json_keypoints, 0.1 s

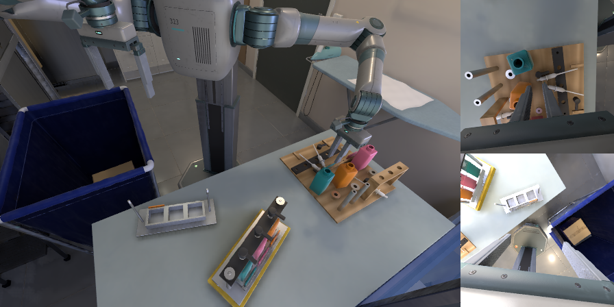R 438 -55 471, 0 0 -100, 0 -100 0, 128. L 194 627 151, 0 -1 -100, -70 -72 0, 26. Base. Camera 865 381 789, -64 -20 -74, -30 95 1
{"right": {"points": [438.6, -55.3, 591.1, 438.3, 18.6, 471.0, 438.3, -129.4, 471.1]}, "left": {"points": [193.2, 628.5, 270.5, 177.6, 611.1, 150.6, 209.5, 643.8, 150.5]}, "base": [0.0, 0.0, 0.000]}

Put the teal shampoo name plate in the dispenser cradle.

{"right": {"points": [438.9, -55.0, 590.9, 438.7, 18.8, 470.8, 438.8, -129.2, 471.1]}, "left": {"points": [152.3, 648.2, 215.4, 136.1, 631.3, 95.6, 167.4, 664.5, 95.3]}, "base": [0.1, -0.1, 0.000]}
